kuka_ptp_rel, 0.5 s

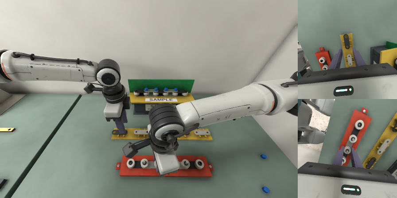R joints 93 15 -100 121 -92 81 -5, 293 -10 38, 0 0 -100, 94 35 0, 27. L joints 104 39 -108 111 97 -78 -14, 416 149 73, 0 0 -100, 100 10 0, 42. Torso joints 310. Base. Camera 153 9 485, 73 8 -68, 11 -99 0

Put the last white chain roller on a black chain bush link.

R: PTP_REL {A1 -0.14, A2 -0.08, A3 -0.16, A4 -0.05, A5 -0.19, A6 -0.06, A7 0.07}
R: GRIP(41.9)
